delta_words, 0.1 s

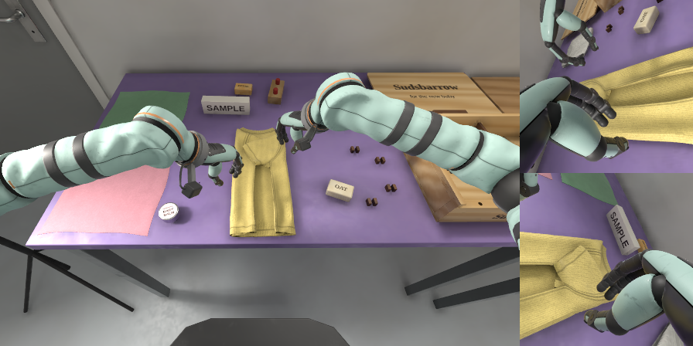R 69 421 392, 0 100 0, -58 0 82, 25, tips 13 21 104, 18 58 105, 3 58 105. L -71 427 300, 0 100 0, -75 0 -66, 25, tips 13 -21 105, 18 -58 105, 3 -58 105. Base. Head 0 45. Camera 515, 0 81 59, 100 0 0

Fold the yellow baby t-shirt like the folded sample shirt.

R left 1 down 2 away 20 cw 1 open 1t500500500i500500500m500500500 L right 2 down 2 away 33 ccw 4 open 1t500500500i500500501m500500499 B500500500 E500500
